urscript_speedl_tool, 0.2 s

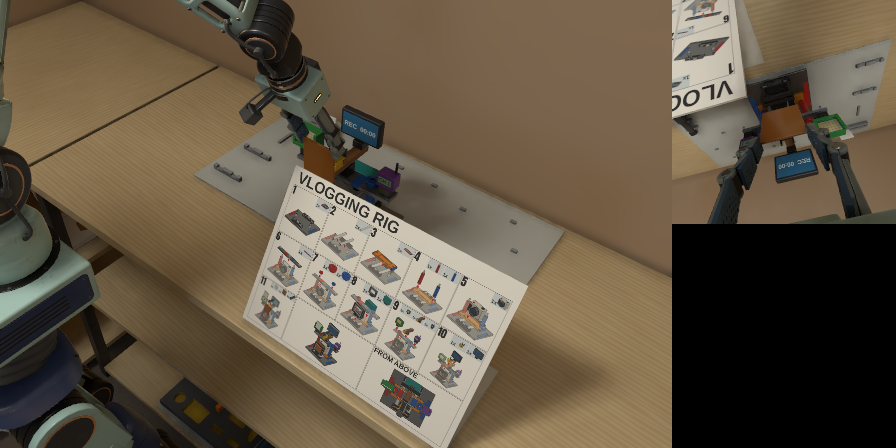R 2 647 899, 27 90 35, -79 0 61, 69. Base. Camera 912, 3 69 73, 100 -5 0

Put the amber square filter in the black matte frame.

speedl(in_tool([0.068, 0.000, 0.163, 0.00, 0.00, 0.00]), a=5)
rq_move(145)
set_base([0.000, 0.000, 0.00])
